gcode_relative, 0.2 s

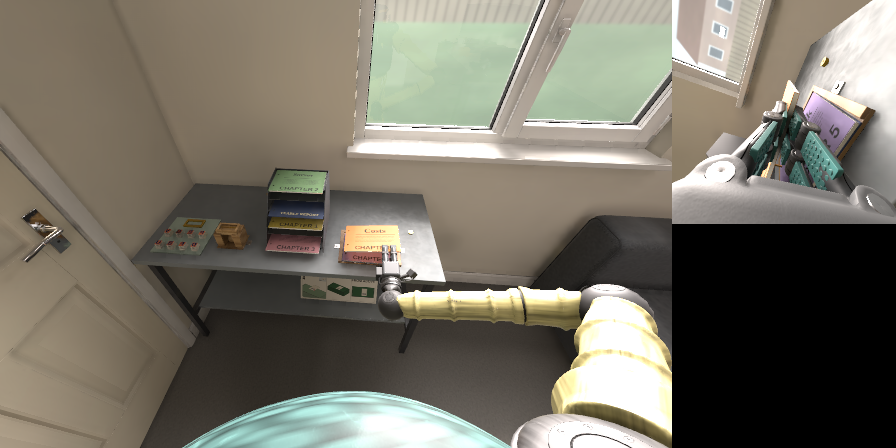R 722 -332 78, 95 -30 -5, -8 -7 -99, 6. Base. Head -11 43. Camera 132 -17 808, 72 -14 -68, -19 -98 0

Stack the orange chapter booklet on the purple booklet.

G91 G1 X-0.8 Y5.5 Z-2.5 A-0.1 B0.2 C-0.4 S0.0
